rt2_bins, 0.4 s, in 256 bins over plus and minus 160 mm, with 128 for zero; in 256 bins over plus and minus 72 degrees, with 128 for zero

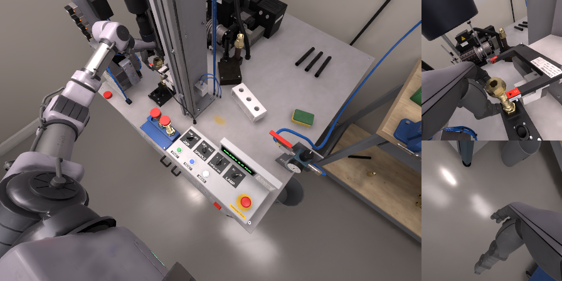R 7 -414 589, -67 -19 -71, 73 -5 -68, 96, tips 15 -12 123, 26 106 124, 5 106 125, -16 106 122, -40 102 103. L 520 621 1030, 3 -20 -98, -100 -1 -3, 36, tips 15 -21 124, 23 -72 125, 5 -71 125, -12 -41 60, -27 -39 54. Base. Head 40 68. Camera 204 36 1635, 29 24 -93, 64 -77 0

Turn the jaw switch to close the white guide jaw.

0 128 128 128 128 128 128 0 128 128 128 128 128 128 128 128 128 128 128 128 128 128 128 123 144 137 142 131 139 147 128 128 128 128 128 128 128 128 128 128 128 130 128 129 131 128 128 128 128 128
